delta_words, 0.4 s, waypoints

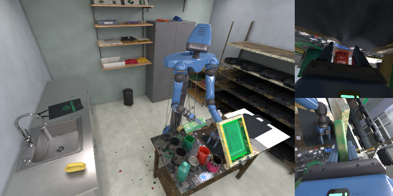R 514 922 961, 82 43 -39, 3 -71 -71, 26. L 697 1214 936, -44 80 -41, 64 -4 -77, 63. Base. Camera 1260, 1 56 83, 100 -2 0

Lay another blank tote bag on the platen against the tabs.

R up 1 near 1 tipaway 0 close 26 L up 6 away 4 tipnear 1 cw 2 tipright 2 open 3 B500500500
